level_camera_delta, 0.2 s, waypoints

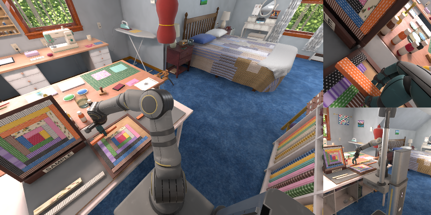R -331 595 400, 22 96 -19, -74 28 61, 18, tips 13 23 104, 20 54 105, 6 54 105. Base. Camera 669, 0 70 72, 100 0 0

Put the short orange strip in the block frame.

R526506547495504493485t501510498i499495499m500496498 B500500500
